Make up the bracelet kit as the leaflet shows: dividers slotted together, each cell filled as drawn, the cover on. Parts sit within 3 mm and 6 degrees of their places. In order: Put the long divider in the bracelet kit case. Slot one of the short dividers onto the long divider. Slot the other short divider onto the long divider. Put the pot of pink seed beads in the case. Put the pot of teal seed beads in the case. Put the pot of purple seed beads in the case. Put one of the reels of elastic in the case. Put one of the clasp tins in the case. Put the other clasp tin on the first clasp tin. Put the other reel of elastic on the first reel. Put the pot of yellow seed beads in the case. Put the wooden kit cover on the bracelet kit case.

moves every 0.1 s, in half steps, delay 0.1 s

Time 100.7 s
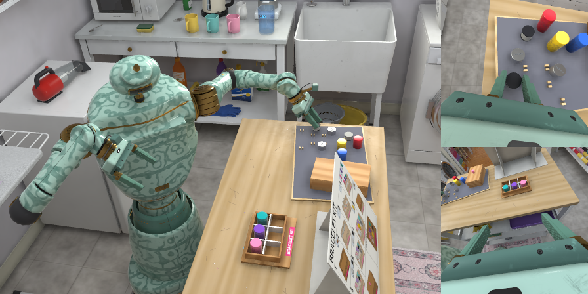C537 R420730521577562484477503403110e331737500 L574777638556579475459500409033e491749695

L490430465500506500500
L479446435500510500500
L470472412500512500500
L464492401499512502500
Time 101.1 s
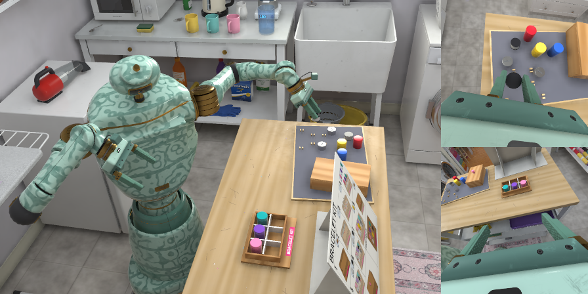C537 R420730521577562484477503403110e331737500 L571761631555579473455500411033e496742695

L461502398499512502500e539492483
L461504398499514502500e549494475
L464502397498514499500e554490469
L462502396498512499500e562482459
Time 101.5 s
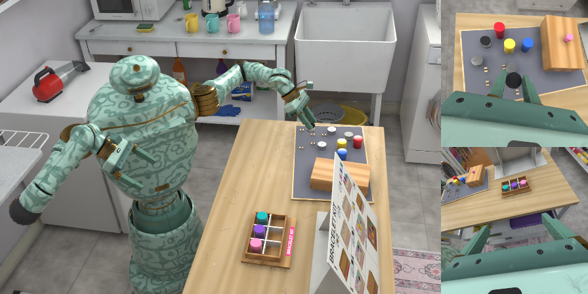C537 R420730521577562484477503403110e331737501 L562760610552579468447500415033e507739690

L461504395500512500500e569480452
L461504395499514502500
L462504396499514502500
L461504398500512500500
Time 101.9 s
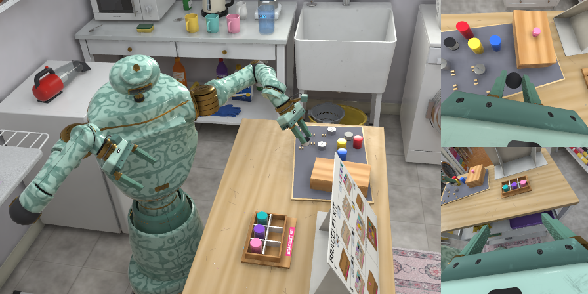C537 R420730521577562484477503403110e331737501 L554760591550579464441501419033e522735678

L460504397500512500500
L458502396498514499500
L459502398497512501500
L460502397499512502500
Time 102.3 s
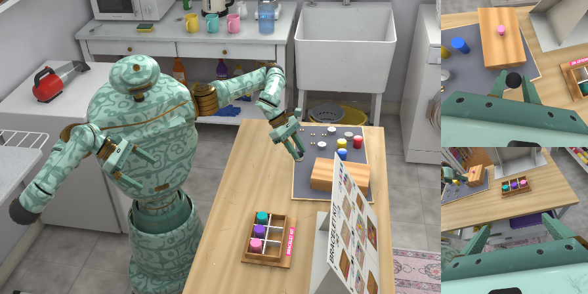C537 R420730521577562484477503403110e331737501 L543760567546579459433501426033e536730659

L460504397500514500500
L460504397500514500500
L459504398500512500500
L460502397498512499500e507480378
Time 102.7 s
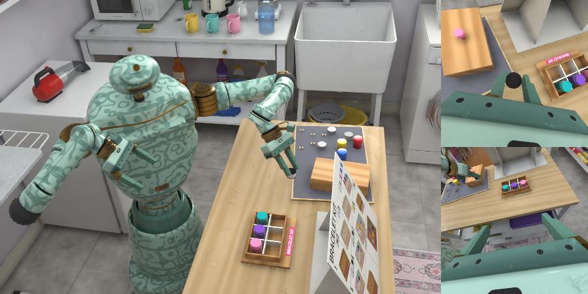C537 R420730521577562484477503403110e331737501 L534760545542579455427500432033e544728635

L460502397498512499500
L461504398498514499500
L463518403500514500500
L467532412500512500500
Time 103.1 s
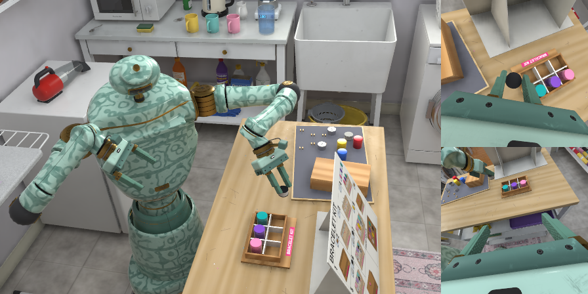C537 R420730521577562484477503403110e331737501 L524760524538579452421500439033e544726612

L479552440498508499500
L492560470497506501500
L501540489
L504516498500502500500
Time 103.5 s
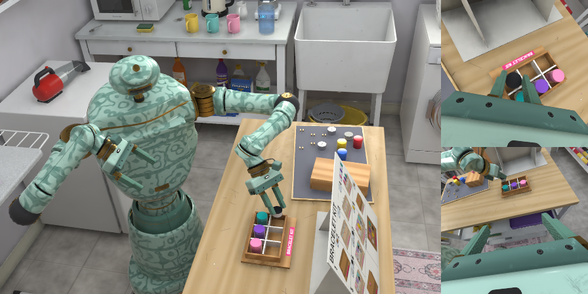C537 R420730521577562484477503403110e331737501 L518769511535579449417500444033e541730600

hold
hold
L505520498500498500500
L505534498500496500500
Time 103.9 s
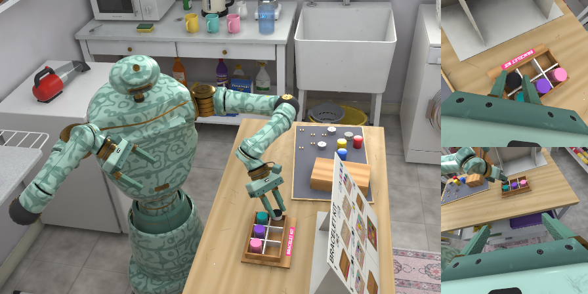C537 R420730521577562484477503403110e331737501 L518771511534579449417500445033e541731600

L505538498500496500500
L503534499
L503526499
L503520499
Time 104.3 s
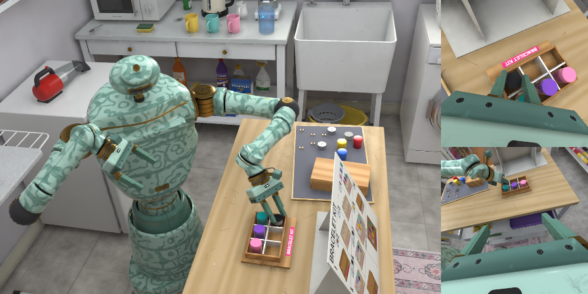C537 R420730521577562484477503403110e331737501 L519777511536579449418500443033e541734599

L504512498
hold
hold
hold
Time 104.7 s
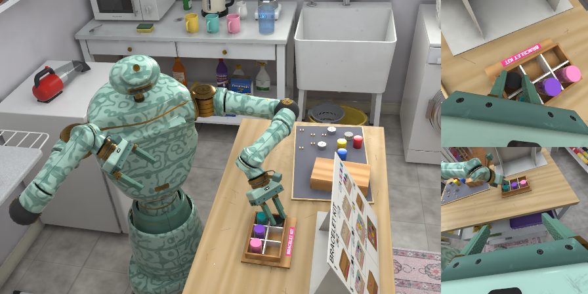C537 R420730521577562484477503403110e331737501 L519779511536579449418500443033e541735599

L503504499500500500510
L503504499500500500503
hold
hold
hold
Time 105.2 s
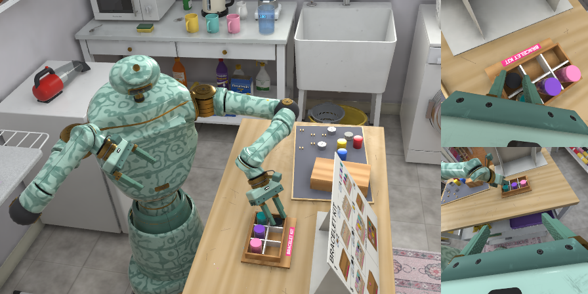C537 R420730521577562484477503403110e331737501 L519779511536578449418500443036e541735599

L504504498
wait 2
L503486499
L504466500
L508444507499498502500
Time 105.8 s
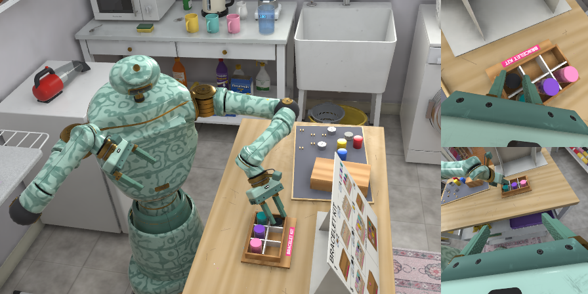C537 R420730521577562484477503403110e331737501 L519777511536578449418500443036e541734599

L514432520499494502500
L529438546500492500500
L546458572500492500516
L555480589500490500500
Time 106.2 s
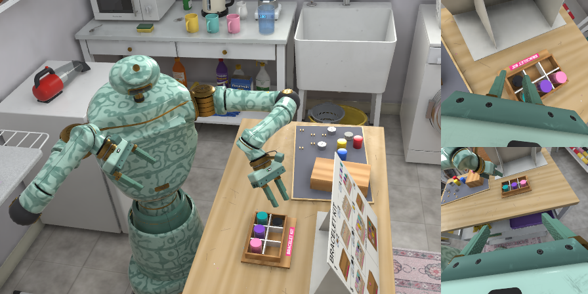C537 R420730521577562484477504403110e331737501 L523763518538578450420500439036e542728605

L559496595500490500500
L559506598500490500500
L559508598500490500500
L559506598500490500500
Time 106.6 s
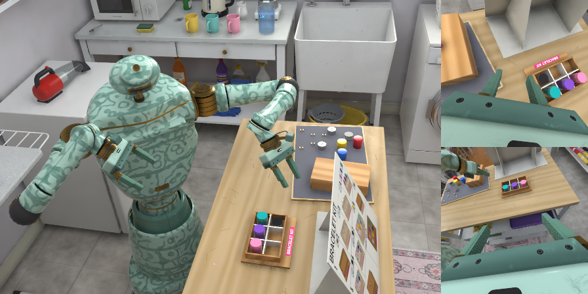C537 R420730521577562484477504403110e331737501 L534761538542577452425499434052e545728627

L559506598502490501500
L559506598503490499500
L559506598501490498500e461508602
L558506600500490500500e452514597
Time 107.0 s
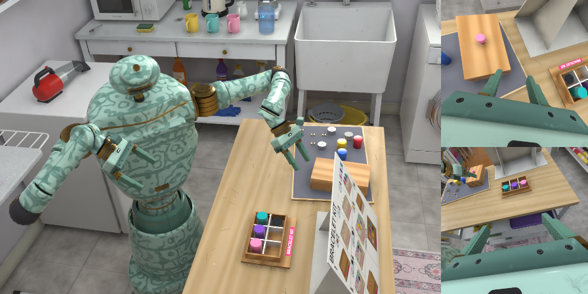C537 R420730521577562484477504403110e331737501 L545761556545577455429500429052e539729651

L558506600500490500500e444520595
L559504598500490500500
L558506597500490500500
L558506597500490500500
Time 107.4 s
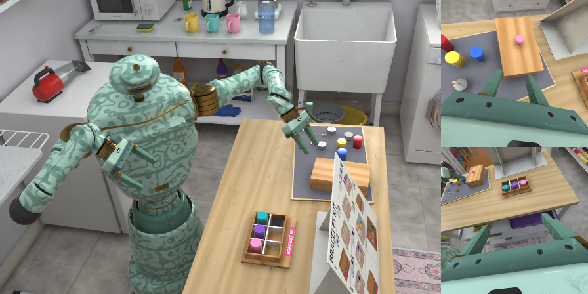C537 R420730521577562484477503403110e331737501 L558761580549576458435500424052e528733672

L558506597501490498500
L558512597501490498500e435518553
L554522591500490500500
L540542564498492499500
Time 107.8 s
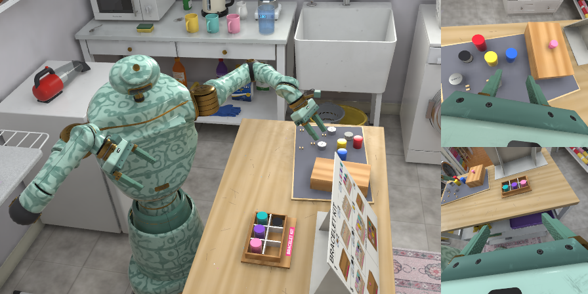C537 R420730521577562484477504403110e331737501 L570762601552576461441500420052e515736684

L524556534500494500500
L511542513500496500500
hold
hold
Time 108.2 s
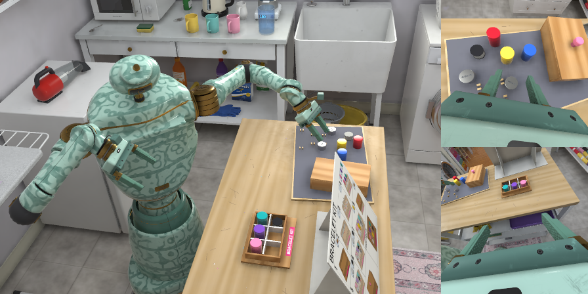C537 R420730521577562484477503403110e331737501 L574770608554576463443500418052e509739688

hold
L504522500500500500494
L504540500
L503544499e481514510
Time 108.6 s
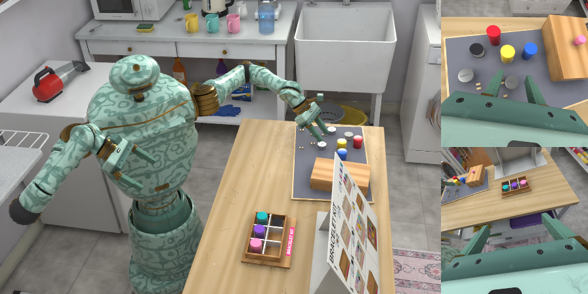C537 R420730521577562484477503403110e331737501 L574773608554575463444500417046e509739688

L503540499e481514510
L503532499e484508507
L503522499e486502508
Le486502508
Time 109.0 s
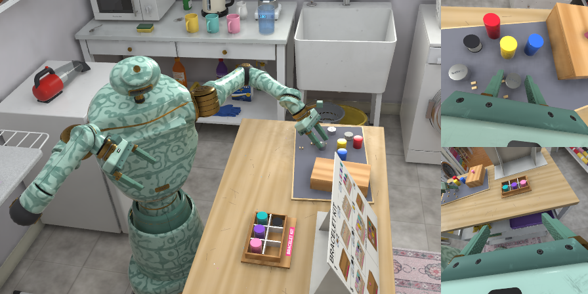C537 R420730521577562484477503403110e331737500 L574779608554575463444500417046e508742688

hold
L504506498502500501500
hold
hold
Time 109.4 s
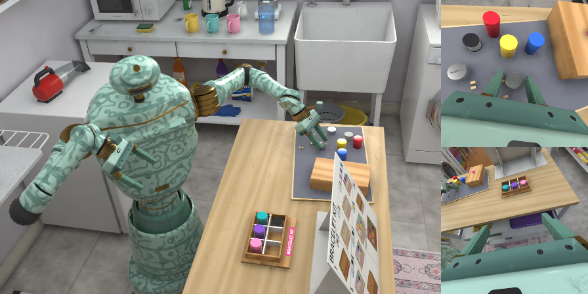C537 R420730521577562484477503403110e331737500 L574780608554576463444500417046e508742688

L503504499500500500460
L503504499500500500460
L504504500500500500466
hold
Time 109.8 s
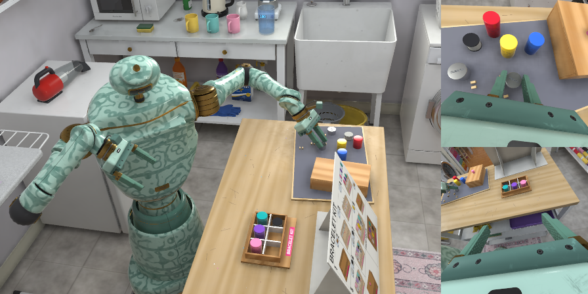C537 R420730521577562484477503403110e331737500 L573780608554575463444500417032e508742688

hold
L504506498
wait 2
L503486499
L503464499
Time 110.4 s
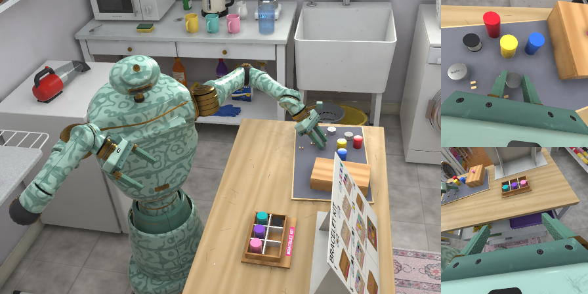C537 R420730521577562484477503403110e331737500 L574780608554575463444500417032e508742688

L501444494
L499434486
L485446457500504500500
L471466426500506500500e536486477
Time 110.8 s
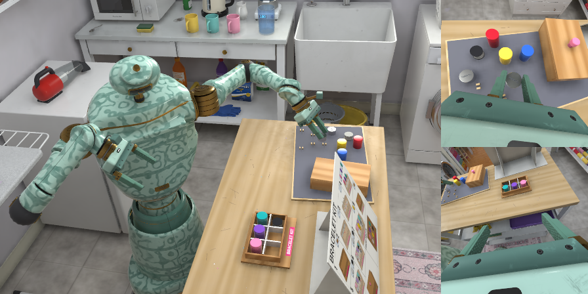C537 R420730521577562484477503403110e331737500 L573767606554575463444500417032e510738688

L461486407500506500500e549490461
L459498401499506502500
L458504400499508502500
L457502402498508499500
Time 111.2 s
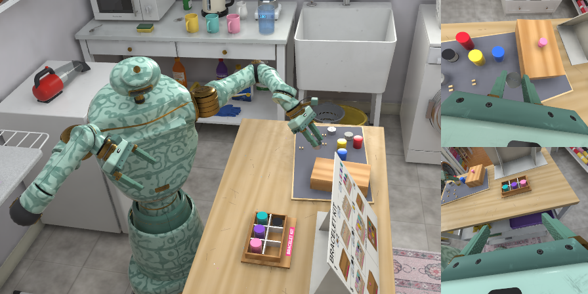C537 R420730521577562484477503403110e331737500 L563764587552576461440500420032e521735679

L455504401498508499500
L458504400500508500500
L458504400500508500500
L455504401500508500500
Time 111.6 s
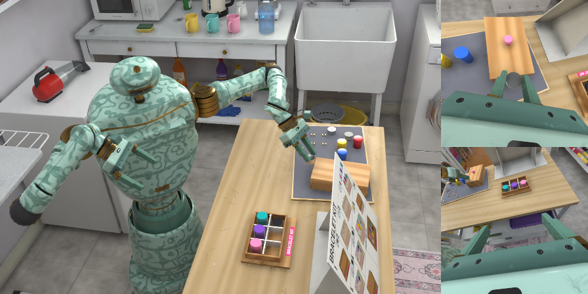C537 R420730521577562484477503403110e331737500 L553764566550575458435501424032e533731663

L456502404499506502500e544486389
L457502402499506502500e536480383
L458502400500508500500e526482381
L457504402501508498500e519488382
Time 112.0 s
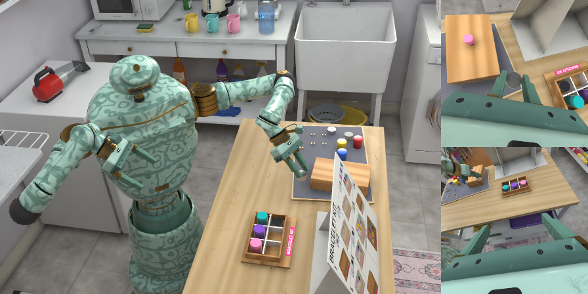C537 R420730521577562484477503403110e331737501 L543763546548576456432500427032e543729641

L455506401500508500500e508486380
L455504401498508499500
L457502402498508499500
L457502402500508500500
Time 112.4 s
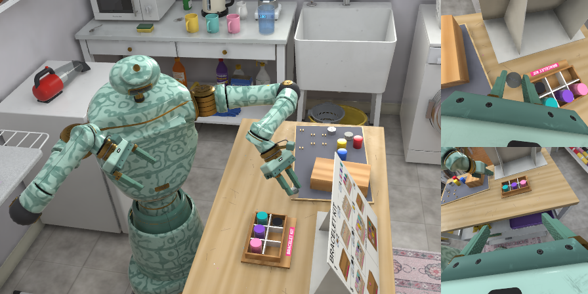C537 R420730521577562484477503403110e331737501 L533764525546575453428501431032e544727618

L457502402499508502500
L457502402500508500500
L457502402498508499500e458472396
L457502402498508499500e450458401
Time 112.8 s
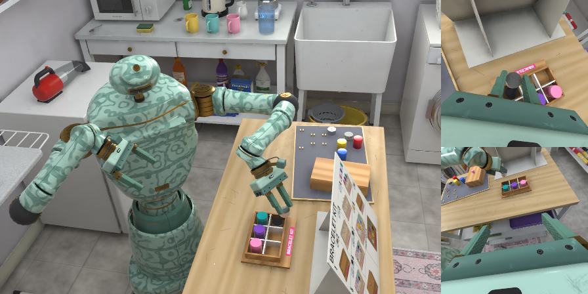C537 R420730521577562484477503403110e331737501 L524764507543576451425501434032e540727596

L457506405498508499500e447464408
L459514410e444482416
L473532434499506502500e455490438
L487546463e472500464
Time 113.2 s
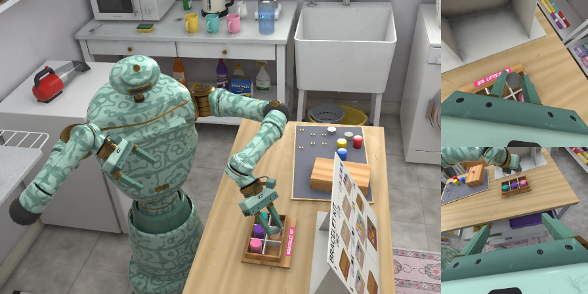C537 R420730521577562484477503403110e331737500 L514765487541576449422501437032e530722578

L497536485e484500479
hold
L504504498
hold
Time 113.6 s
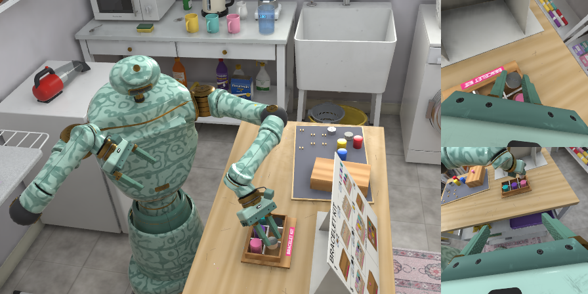C537 R420730521577562484477503403110e331737500 L511771482540576448421500439032e527724574

L505508498
L503520499
L503534499
L503538499
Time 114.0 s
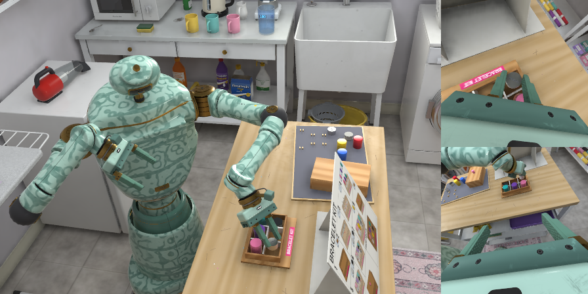C537 R420730521577562484477503403110e331737500 L511773482540576448421500439032e527725574

L504534498
L503526499
L503520499e492490491
Le492484491
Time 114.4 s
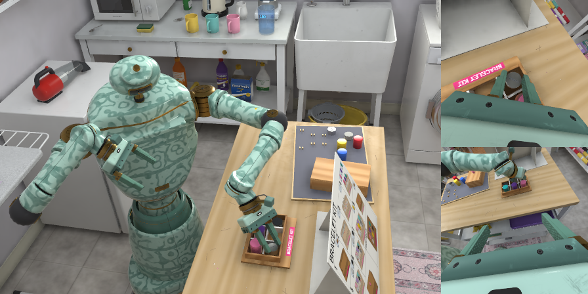C537 R420730521577562484477503403110e331737500 L511779483540576448421500439032e527728574

hold
hold
hold
hold
L502504497500500500510
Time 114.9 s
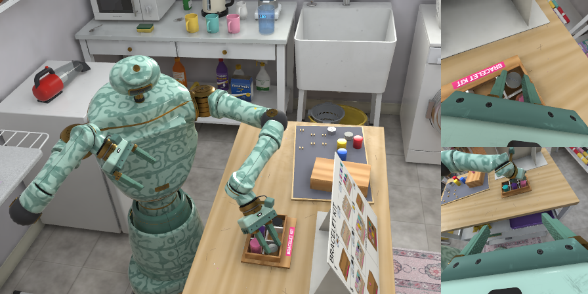C537 R420730521577562484477503403110e331737500 L511780483540576448421500439032e527727574

L502504497500500500504
hold
hold
hold
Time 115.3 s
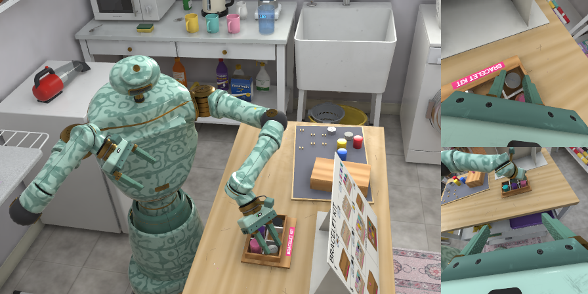C537 R420730521577562484477503403110e331737500 L511780483540576448421500439036e527727573

L503504499
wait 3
L504486498
L504466500
L512452516500498500500
L521452537500496500500
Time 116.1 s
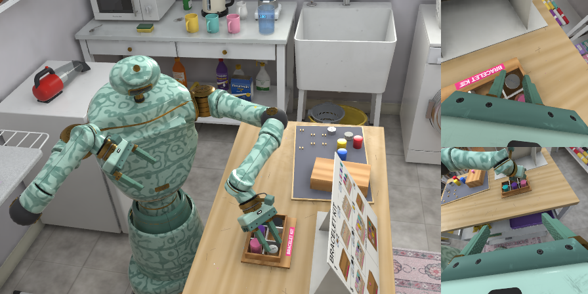C537 R420730521577562484477503403110e331737500 L512776483540575448421500439036e527725574

L535470564500494500500
L548492585502492501516
L556506596502490501500
L555510598502490501500
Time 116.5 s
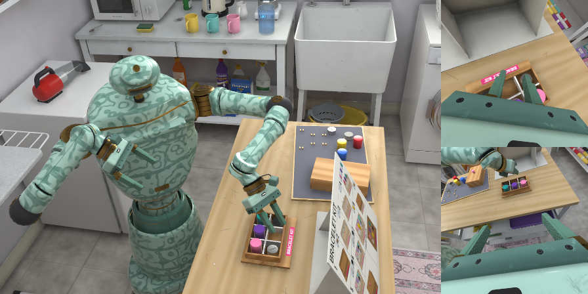C537 R420730521577562484477504403110e331737500 L518768495542575449423500436044e534721585

L557508599502490501500
L556508600502490501500
L556508600502490501500
L554508599502490501500
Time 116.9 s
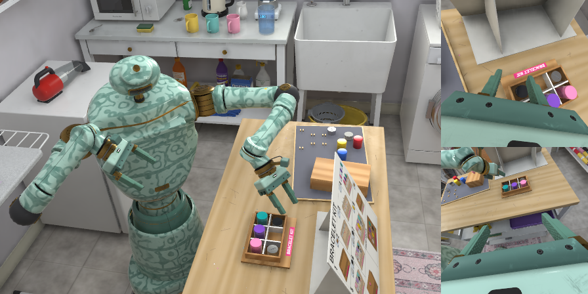C537 R420730521577562484477504403110e331737500 L528769514545575452427500431052e542722605

L555508598502490501500
L557508599500490500500
L557508599500488500500
L556508600502488501500
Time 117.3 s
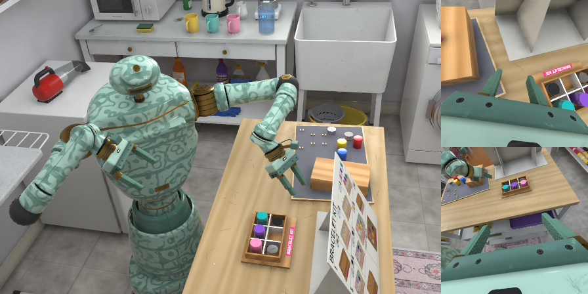C537 R420730521577562484477504403110e331737500 L540769537549575455433500426052e544725628

L554508599502490501500
L554508599502490501500
L556508600502490501500
Re471508511 L557508599502490501500e451538594
